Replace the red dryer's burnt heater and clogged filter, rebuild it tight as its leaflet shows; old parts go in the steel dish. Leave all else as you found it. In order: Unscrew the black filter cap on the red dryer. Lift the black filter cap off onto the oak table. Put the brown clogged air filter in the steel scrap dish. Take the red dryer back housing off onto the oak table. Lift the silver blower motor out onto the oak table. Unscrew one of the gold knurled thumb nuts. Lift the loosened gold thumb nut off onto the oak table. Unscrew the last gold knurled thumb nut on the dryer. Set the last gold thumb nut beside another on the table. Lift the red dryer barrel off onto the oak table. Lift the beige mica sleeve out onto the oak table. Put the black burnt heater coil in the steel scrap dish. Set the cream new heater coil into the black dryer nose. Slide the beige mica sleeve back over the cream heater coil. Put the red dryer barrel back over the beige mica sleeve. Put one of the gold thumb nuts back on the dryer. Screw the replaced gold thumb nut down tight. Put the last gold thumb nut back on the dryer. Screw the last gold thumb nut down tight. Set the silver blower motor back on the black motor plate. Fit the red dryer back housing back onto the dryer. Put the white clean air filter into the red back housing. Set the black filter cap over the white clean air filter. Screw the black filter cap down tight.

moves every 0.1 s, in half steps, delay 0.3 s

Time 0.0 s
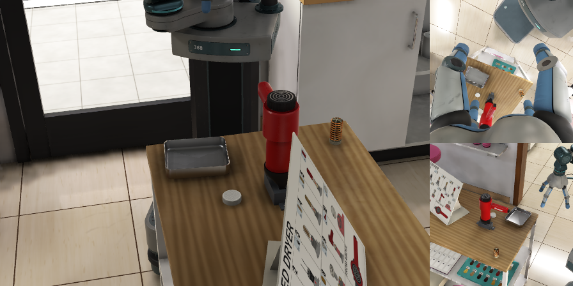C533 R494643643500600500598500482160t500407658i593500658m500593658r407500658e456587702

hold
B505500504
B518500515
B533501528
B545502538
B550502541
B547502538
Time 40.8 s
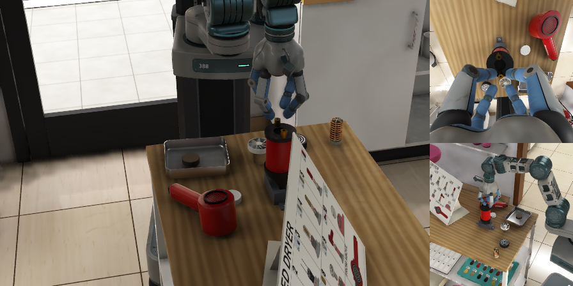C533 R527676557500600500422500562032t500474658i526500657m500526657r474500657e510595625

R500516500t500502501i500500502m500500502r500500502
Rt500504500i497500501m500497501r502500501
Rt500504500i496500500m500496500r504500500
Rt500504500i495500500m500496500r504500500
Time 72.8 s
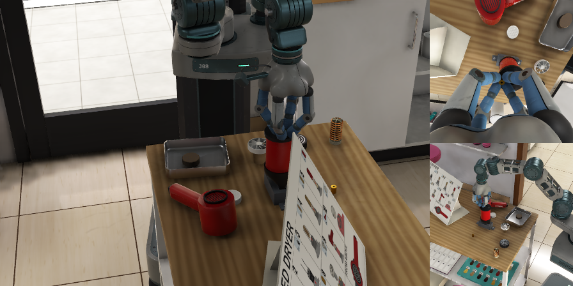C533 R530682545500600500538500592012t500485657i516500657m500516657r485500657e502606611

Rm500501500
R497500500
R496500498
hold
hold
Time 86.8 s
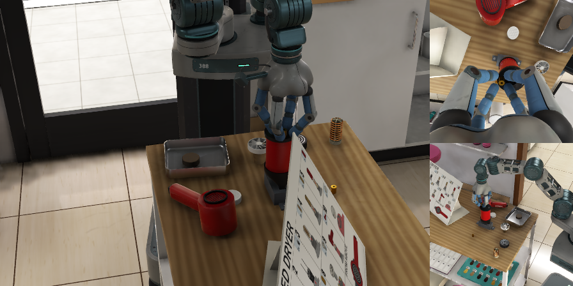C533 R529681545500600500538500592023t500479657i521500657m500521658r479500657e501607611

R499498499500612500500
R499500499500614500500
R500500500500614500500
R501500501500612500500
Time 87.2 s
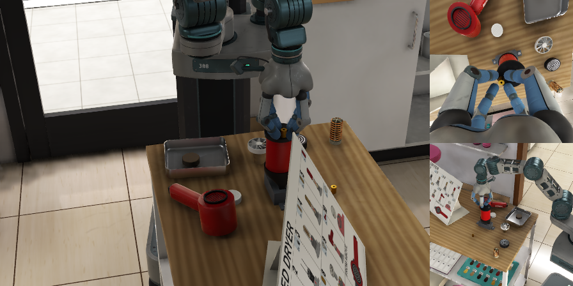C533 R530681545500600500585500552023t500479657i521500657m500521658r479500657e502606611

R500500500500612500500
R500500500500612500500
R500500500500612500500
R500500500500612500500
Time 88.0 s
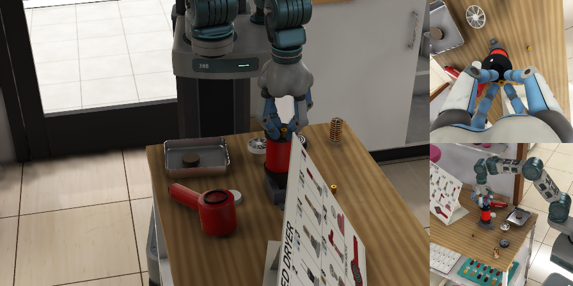C533 R530681545500600500534500406023t500479657i521500657m500521658r479500657e507603612

R500500500500612500500
R500500500500612500500
R500500500500612500500
R500500500500614500500
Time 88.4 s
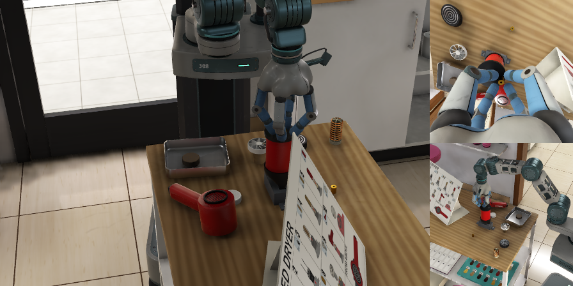C533 R530681545500600500463500407023t500479657i521500657m500521658r479500657e509603613

R499500501500614500500
R499500501500612500500
R500500500500612500500t500504500i496500500m500494499r505500500
R501500499499612501500
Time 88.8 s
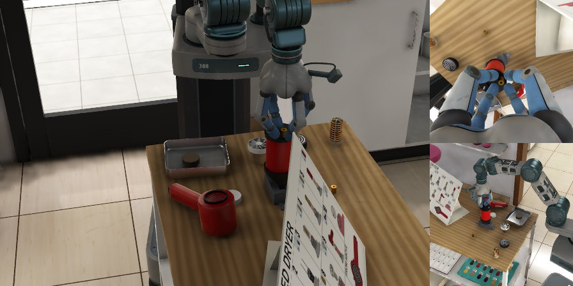C533 R530681545500600500406500465023t500479657i521500657m500521658r479500657e511603613

R500500500499604501500i496500500m500495500r505500500
R500498500500566500500t500504500i495500500m500496500r505500500
R499498501500526500500m500496500r505500500
R500500500t500504500i495500500m500497500r503500500
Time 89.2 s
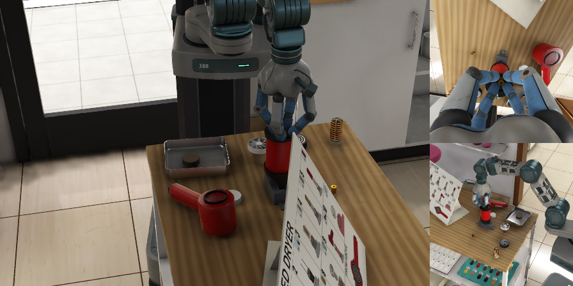C533 R530681545500600500411500545015t500482657i518500657m500516657r483500657e514603614

Rt500499500i495500500m500500499r500500499
Rt500506497i490500495m500489494r512500494
Rt500512493i482500488m500480488r521500488
Rt500513493i480500487m500478488r523500487
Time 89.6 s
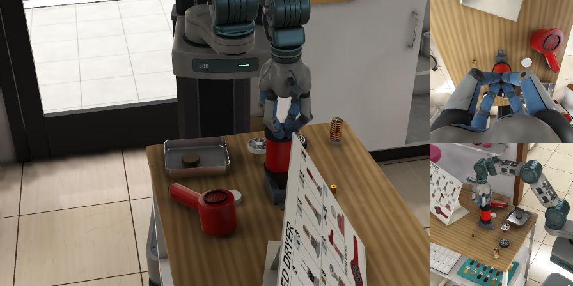C533 R529681545500600500422500562010t500485657i514500658m500514658r485500658e515603615

R503500500i481500488m500480488
Rt500511494
hold
Rt500513493i479500486m500478486r523500485
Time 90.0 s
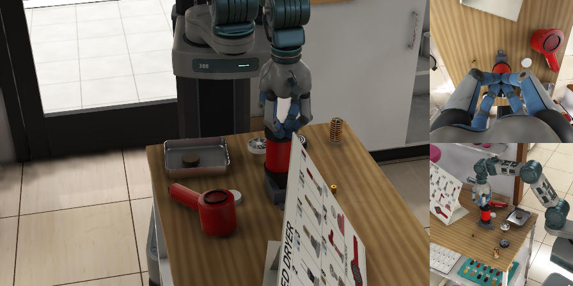C533 R529681545500600500422500562007t500487656i512500657m500512657r487500657e515603614

Rt500514492i476500484m500475484r526500483
R501500499500474500500t500516491i473500482m500472482r529500481
R500500500500430500500
R500500500500400500500
R500500500500388500500r528500481
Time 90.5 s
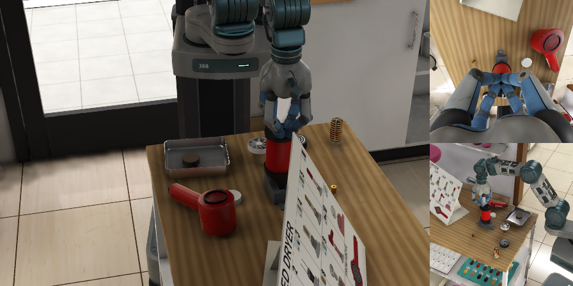C533 R529682545500600500420500561006t500487656i512500657m500512657r487500657e515603614

R500500500500386500500
R501500501501388499500
R501500501501388499500
R500500500500388500500
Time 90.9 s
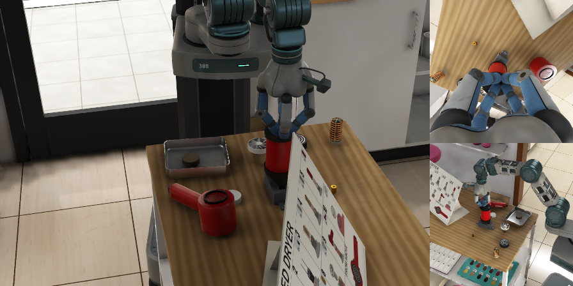C533 R529682545500600500400500493006t500487656i512500657m500512657r487500657e513603614

R500498500500388500500
R500500500500388500500
R500500500501386499500e479504495
R500498500501386499500
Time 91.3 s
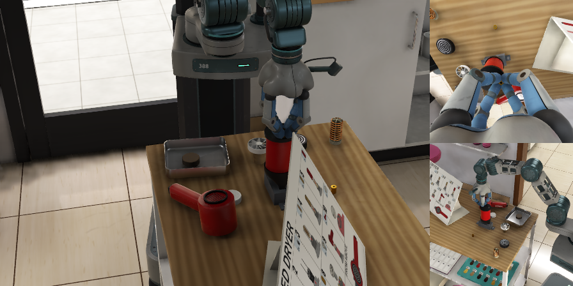C533 R530681545500600500438500422006t500487656i512500657m500512657r487500657e510603613

R500500500500388500500
R500500500500388500500
R500498500500388500500
R500500500500388500500
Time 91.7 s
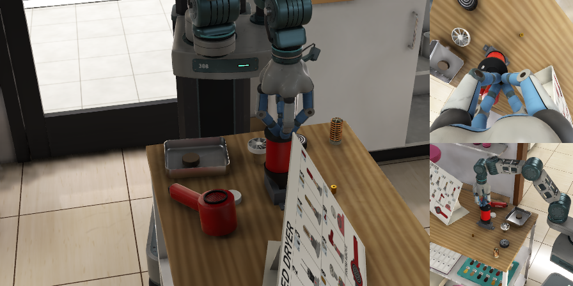C533 R530681545500600500526500404006t500487656i512500657m500512657r487500657e507603612

R500500500500388500500
R500500500500388500500
R500500500500388500500
R500500500500388500500
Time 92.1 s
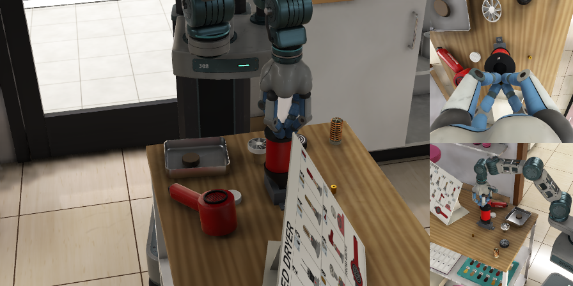C533 R530681545500600500584500445006t500487656i512500657m500512657r487500657e505604612

R499500499500388500500
R499500499500388500500
R500500500500388500500
R501500499500388500500
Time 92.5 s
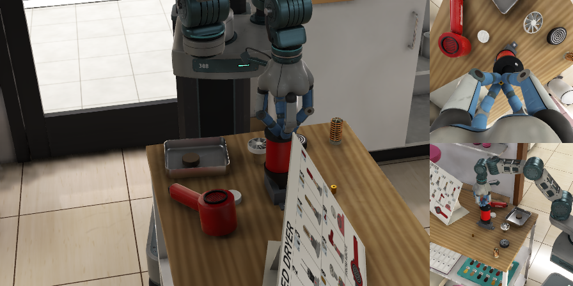C533 R530681545500600500597500525006t500487656i512500657m500512657r487500657e503605611

R500500500500386500500
R500500500500386500500
R500498500500412500500
R500494500500456500500
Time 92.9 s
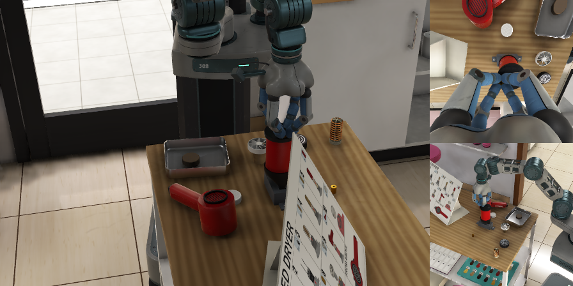C533 R530681545500600500547500588006t500487656i512500657m500512657r487500657e502606611

R500494500
Rt500513493i476500484m499476484r525500484
Rt500510495i481500488m499481488r520500488
Rm499481488
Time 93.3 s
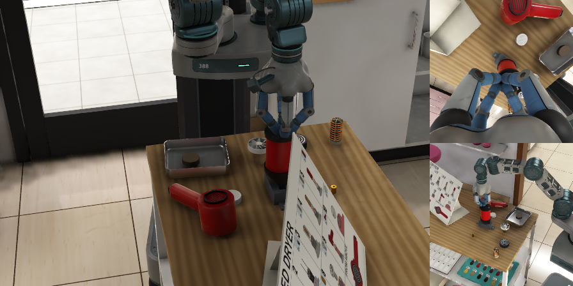C533 R530681545500600500498500600006t500487656i512500657m500512657r487500657e501607611

Rm499480488
R500494500m499480488
R500484500
R507474505500512500500
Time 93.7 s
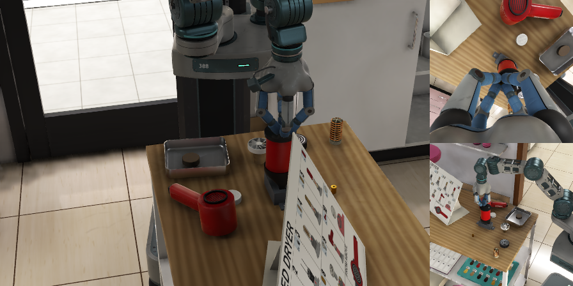C533 R530681545500600500498500600006t500487656i512500657m500512657r487500657e501607611

R518468516500534500500
R538474533500562500500t500511494i479500487m499479487r522500487
R559492552500586500500t500513493i477500485m499476485r524500485
R570516561500598500500t500515491i474500482m499474482r527500482e526482534
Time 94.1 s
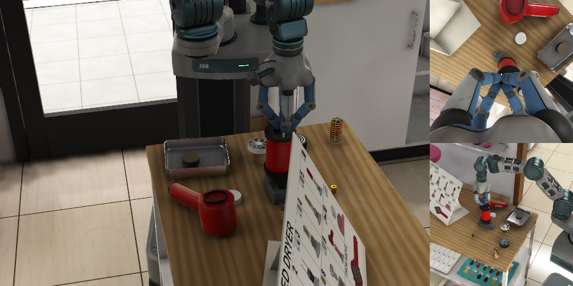C533 R531677546500600500505500600006t500487656i512500657m500512657r487500657e501606611

R568540559500604500500t500516491i473500481m499473481r528500481
R557562550500606500500m499473481
R548580543501606499500m499473481
R536590533501606499500
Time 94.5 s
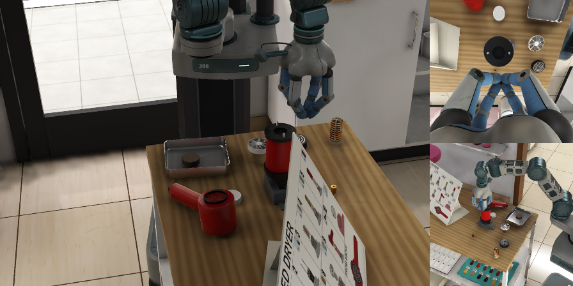C533 R545679558500600499571500571006t500487656i512500656m500512657r487500657e507601619

R523596522500606500500
R516600515500606500500
R510600507500602500500
R504594504500578500500
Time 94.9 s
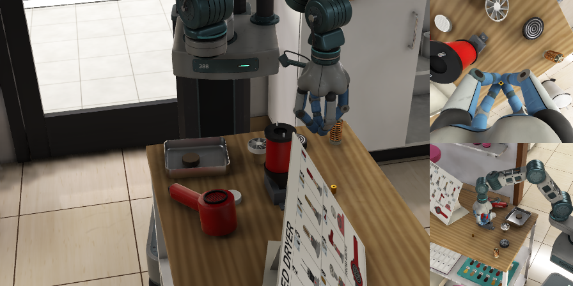C533 R553697565500600500600500501006t500487656i512500656m500512657r487500657e514603619

R500582500499538499500
R499562501499510499500
R497538500m499473481
R500518500t500508496i486500492m499486492r515500492
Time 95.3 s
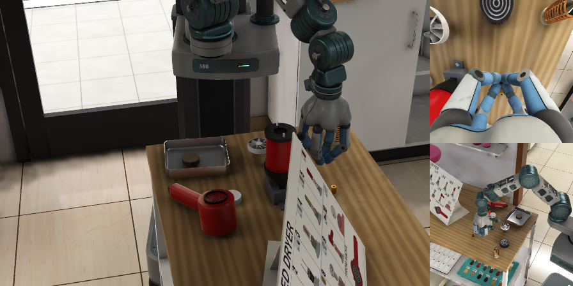C533 R554715567499600500586501449006t500487656i512500656m500512657r487500657e519608615

Rt500501500i499500500m500501500r501500500
Rt500498500i502500500m500502500r498500500
Rt500496500i504500500m500504500r496500500
Rt500493499i507500499m500507499r493500499
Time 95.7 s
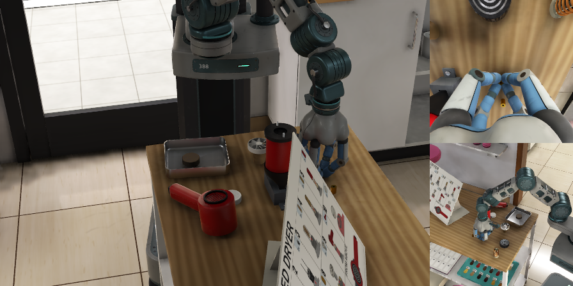C533 R554723567500600500586500448007t500486656i513500657m500513657r486500658e521612612

Rt500492501i508500500m500508500r493500500
Rt500496501i505500500m500505500r495500500
Ri503500501m500502501r498500500
hold
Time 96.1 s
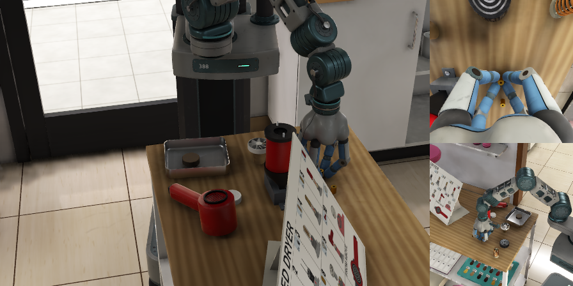C533 R554723567500600500586500448018t500481656i518500657m500518657r481500657e521612612

hold
R500486500
R500470500t500493500i506500500m500507500r493500500
R500444500t500482500i518500500m500519500r482500500
R499422501t500473500i527500500m500527500r473500500
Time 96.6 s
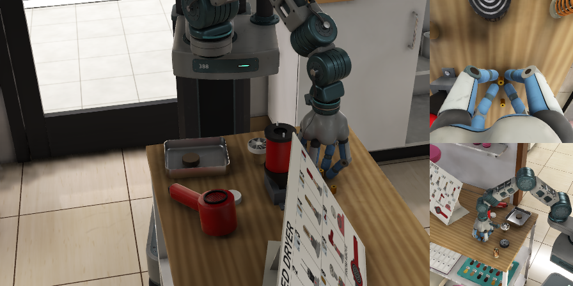C533 R554722567500600500586500448024t500478657i522500657m500522658r478500657e521612612

R499404499m500522500
R497400500t500489500
R493398495500502500500
R485400490
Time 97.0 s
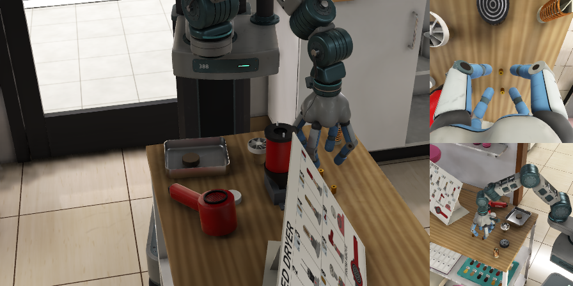C533 R554706567500600499586500448073t500453657i545500658m500545658r455500658e517604617

R470406482503502500500
R457414474503502500500
R442428464501502501500
R430444456501502501500
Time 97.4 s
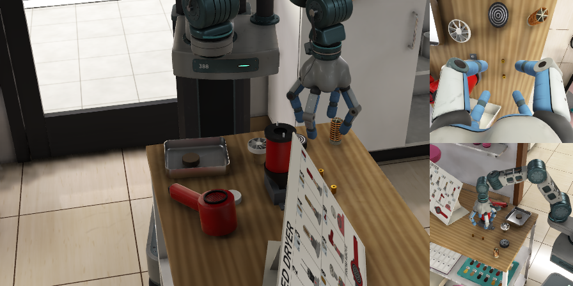C533 R552687565501600499585499448081t500450657i550500658m500550658r450500657e513600622

R423472452
R423498455500502500500
R442526467
R468546480500502500500
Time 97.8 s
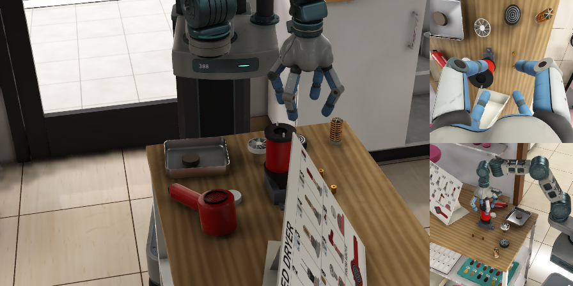C533 R539673557500600500584500446081t500450657i550500658m500550658r450500657e507598621

R486564491
R496566496t500505500i495500500m500495500r505500500
R500552500
R501532501t500505500i495500500m500494500r505500500
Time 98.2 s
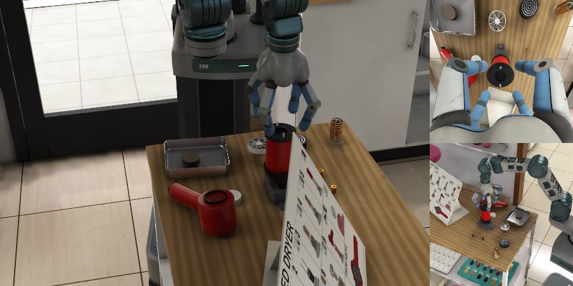C533 R529680551501600500584500445081t500450657i550500658m500550658r450500657e502600617

R500516500t500505500i495500500m500494500r505500500
Rt500505500i495500500m500494500r505500500
R499500501t500505500i495500500m500494500r505500500
Rt500505500i495500500m500494500r505500500
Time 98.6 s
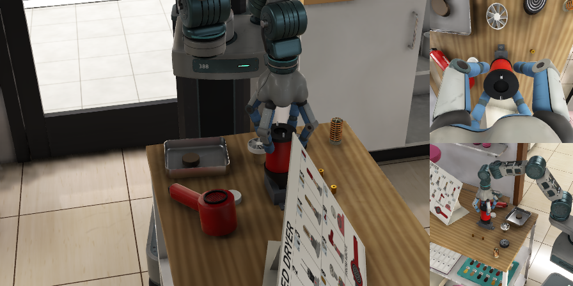C533 R528690551500600500584500445069t500456657i545500658m500544658r455500657e503602614

Rt500505500i495500500m500494500r505500500
Rt500505500i495500500m500498500r505500500
R500498500t500499500i499500500m500499499r505500500
R500490500t500505498i491500497m500489496r508500497
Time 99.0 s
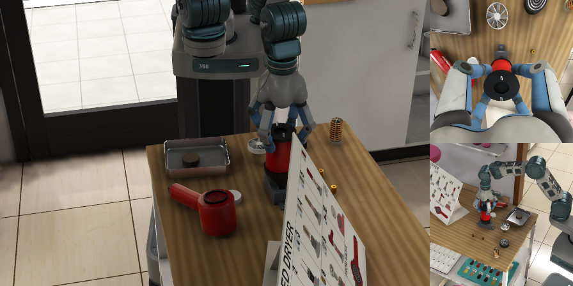C533 R528690551500600500584500445058t500462657i540500658m500539658r461500657e502602614

R501476499t500511496i483500494m500480493r516500494
R500452500t500517494i475500490m500474490r523500491
R500434500i476500491
R500422500t500515495
R500420500
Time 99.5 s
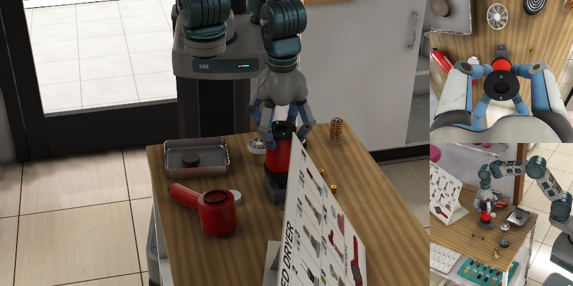C533 R528688551500600500584500445055t500463657i538500657m500537657r463500657e502602615

R500420500
R503426500
R517446506
R536470513
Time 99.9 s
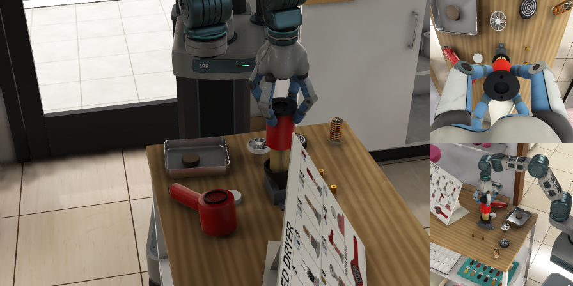C533 R528672551501600500584500445054t500464657i537500657m500537657r464500657e502599618

R563498521
R582522527e537504507
R591544530500498500500e541506506
R588556530e542508504
